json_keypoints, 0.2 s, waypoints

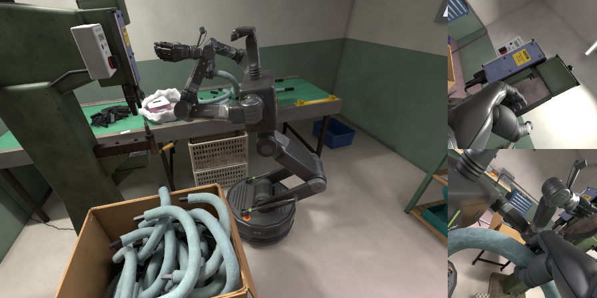R 318 -131 1122, -3 34 -94, -9 93 35, 12, tips 15 33 123, 21 60 125, 4 60 124, -12 62 121, -28 64 110. L 482 118 1348, 97 -7 25, -7 -100 0, 31, tips 15 -24 124, 21 -70 126, 4 -70 126, -12 -70 122, -27 -72 109. Base. Camera -26 1124 1494, 19 -80 -57, -98 -19 -7
{"right": {"points": [321.8, -172.6, 1235.1, 319.6, -146.5, 1116.8, 316.8, -116.2, 1128.0], "thumb": [15.2, 32.8, 123.3], "index": [20.9, 60.5, 124.8], "middle": [4.2, 60.0, 124.4], "ring": [-12.2, 61.6, 121.2], "little": [-28.2, 64.4, 109.7]}, "left": {"points": [366.5, 125.6, 1317.9, 480.6, 92.3, 1348.3, 484.0, 143.4, 1348.2], "thumb": [15.1, -23.8, 124.2], "index": [21.1, -70.1, 125.8], "middle": [4.2, -70.0, 125.5], "ring": [-12.1, -70.5, 122.0], "little": [-27.3, -72.5, 109.4]}, "base": [0.0, 0.0, 0.000]}

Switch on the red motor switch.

{"right": {"points": [322.3, -171.8, 1235.7, 319.7, -140.2, 1119.5, 318.0, -121.4, 1126.4], "thumb": [15.2, 40.7, 121.1], "index": [20.3, 54.9, 122.9], "middle": [4.2, 60.6, 124.4], "little": [-28.3, 62.8, 109.2]}, "left": {"points": [367.2, 126.4, 1317.5, 481.3, 93.0, 1348.0, 484.8, 144.3, 1347.8], "thumb": [14.9, -23.5, 124.5], "index": [21.1, -70.3, 125.8], "little": [-27.2, -72.9, 109.5]}, "base": [3.2, 17.8, 0.109]}
